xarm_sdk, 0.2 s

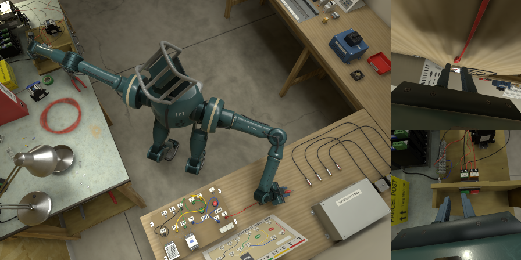R -36 -871 192, -32 -46 -83, -82 57 0, 26. L 237 699 36, -47 67 -57, -82 -57 1, 26. Base. Camera 671 320 1532, -38 -12 -92, -33 94 1
right.set_servo_cartesian([-35.8, -871.4, 191.5, 179.7, -34.3, -124.3])
right.set_gripper_position(199)
left.set_servo_cartesian([236.7, 698.9, 36.2, 179.0, 55.1, -56.4])
left.set_gripper_position(199)
base.move(0.0, 0.0, 0.0)

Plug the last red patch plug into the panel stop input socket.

right.set_servo_cartesian([-35.8, -871.4, 191.5, 179.7, -34.4, -124.3])
left.set_servo_cartesian([236.0, 700.8, 33.2, 178.9, 55.0, -56.5])
base.move(0.1, 0.3, 0.0)
